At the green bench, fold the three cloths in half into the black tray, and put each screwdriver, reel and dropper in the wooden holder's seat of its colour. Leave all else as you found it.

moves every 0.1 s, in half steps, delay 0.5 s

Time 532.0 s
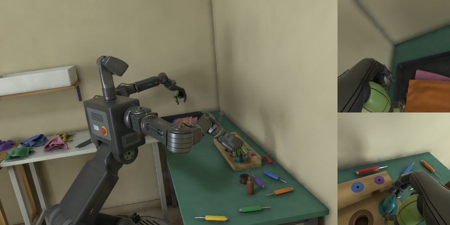C516 R563647552523594525574500433041t515519625i524574625m506574625r490541562l478540557e498594489 L506625740505600499416503446025t515481624i515425625m506457574r490460566l479461560e409591714

R498490500l501499501
R498482500
R496468500
R496454500
R494442496
R492438494
R492444492
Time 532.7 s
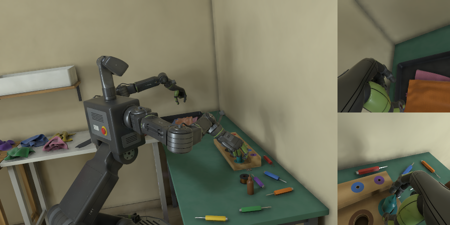C516 R563646552523594525574500433041t515519625i524574625m506574625r490541566l478540559e498594489 L506625740505600499416503446025t515481624i515425625m506457574r490460566l479461560e409591714

R492452492
R492464494
R494478496
R496490498
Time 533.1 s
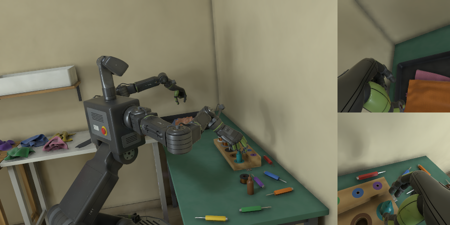C516 R562637551523594525574499433041t515519625i524574625m506574625r490541566l479539559e497594489 L506625740505600499416503446025t515481624i515425625m506457574r490460566l479461560e409591714

hold
hold
R498496500
hold
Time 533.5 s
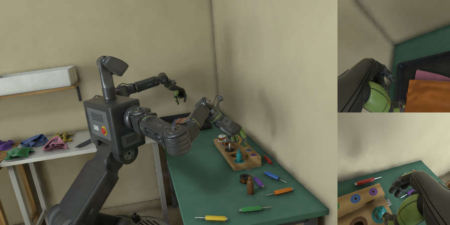C516 R561628550523594525574499433041t515519625i524574625m506574625r490541566l479539559e496594488 L506625740505600499416503446025t515481624i515425625m506457574r490460566l479461560e409591714

B499498496
B496493486
R498498498502500500500 B491486472
B486480458
B482474445
B479470436
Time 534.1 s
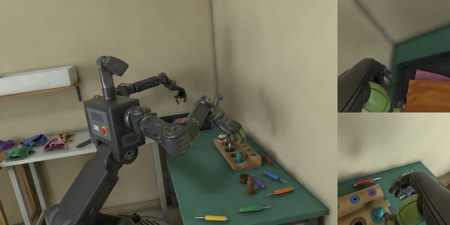C516 R561626549523594525574499433041t515519625i524574625m506574625r490541566l479539559e496594488 L506625740505600499416503446025t515481624i515425625m506457574r490460566l479461560e409591714

B477468431
B477468431
B477468432
B479470436
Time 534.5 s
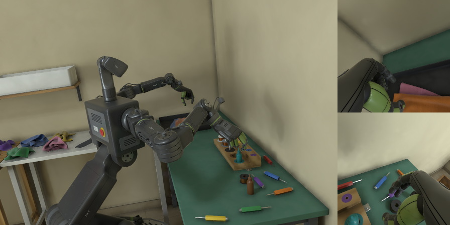C516 R557626527525594523567500426041t515519625i524574625m506574625r490541566l479539559e488594475 L521626722505600498411503454025t515481624i515425625m506457574r490460566l479461560e420591708

B482474445
B485479455
B490486469
B495492483
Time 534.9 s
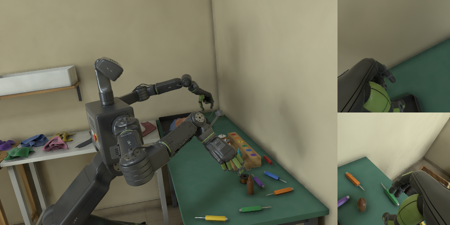C516 R539627475530594517548500412041t515519625i524574625m506574625r490541566l479539559e456594439 L551625673504600498403503477025t515481624i515425625m506457574r490460566l479461560e451591681

hold
hold
hold
hold
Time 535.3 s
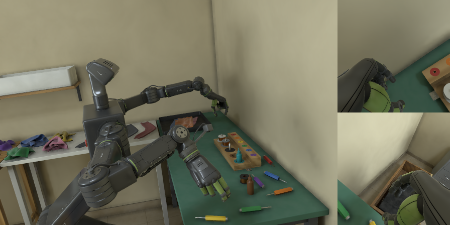C516 R523627448532594513536500407041t515519625i524574625m506574625r490541566l479539559e439594425 L561625643504600498401503490025t515481624i515425625m506457574r490460566l479461560e462591666

hold
hold
hold
hold
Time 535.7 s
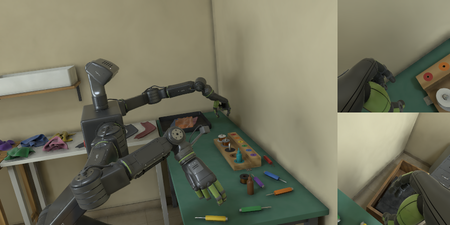C516 R521626446532594512535500406041t515519625i524574625m506574625r490541566l479539559e435594422 L562626640504600497400503491025t515481624i515425625m506457574r490460566l479461560e465591662

hold
R498498504
R500502508504498500500
R500506516508496502500
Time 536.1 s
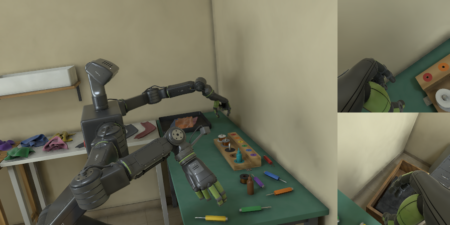C516 R521626445532594512534500406041t515519625i524574625m506574625r490541566l479539559e434594422 L562625639504600497400504491025t515481624i515425625m506457574r490460566l479461560e465591662

R502508524512496502500
R504512534518494504500
R504514542522494504500
R503516550526494504500
R503516560532492506500
R503514568536492508500
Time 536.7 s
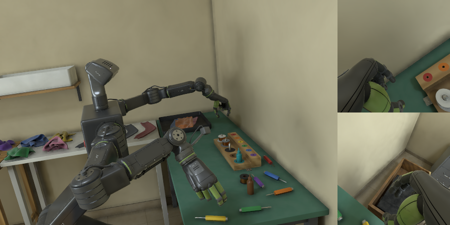C516 R521627447531594515536503407041t515519625i524574625m506574625r490541566l479539559e435594422 L562625639504600497400504491025t515481624i515425625m506457574r490460566l479461560e465591662

R501512574540492508500
R499508580544494508500
R497502584550496509500
R497494588554498511500
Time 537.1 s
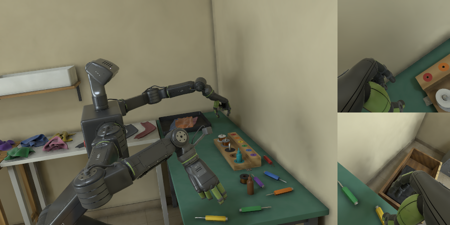C516 R522632458527590535540522411041t515519625i524574625m506574625r490541566l479539559e438594422 L562625639504600497400503491025t515481624i515425625m506457574r490460566l479461560e465591662

R497484590556502513500
R497474592558504515500
R499464590562508519500
R505454584564512521500
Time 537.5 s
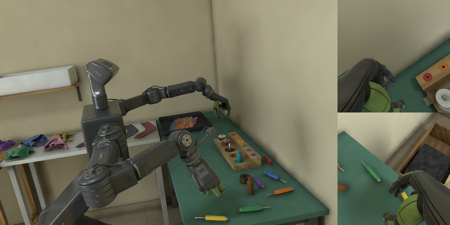C516 R523634473520578559542548423041t515519625i524574625m506574625r490541566l479539559e440594422 L562625639504600497400503491025t515481624i515425625m506457574r490460566l479461560e465591662

R511446576566516523500
R517440568566520527500
R527438556566524531500
R536436544566528535500
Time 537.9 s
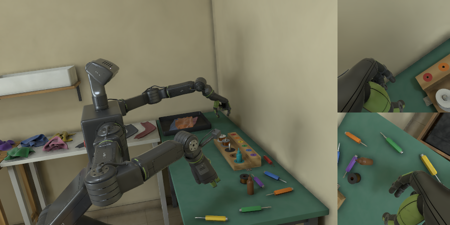C516 R522630495514548587535580450040t515519625i524574625m506574625r490541566l479539559e445594422 L562625639504600497400503491025t515481624i515425625m506457574r490460566l479461560e465591662

R546438530566530539500
R554444517564534541500
R562454505560538545500
R568468493559540549500
